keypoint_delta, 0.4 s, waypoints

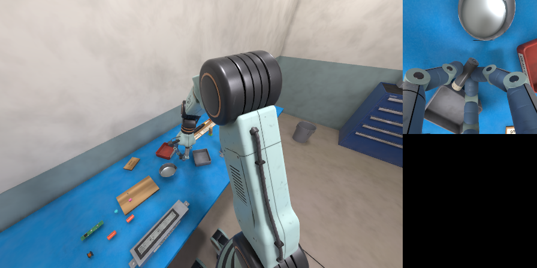R -93 523 450, -20 97 -15, -33 8 94, 9, tips 0 -18 147, 6 7 143, -7 7 144. Base. Camera 610, 0 64 77, 100 0 0

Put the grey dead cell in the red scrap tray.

R423483563521504516512500491t500512495i493493495m506493496 B500500500
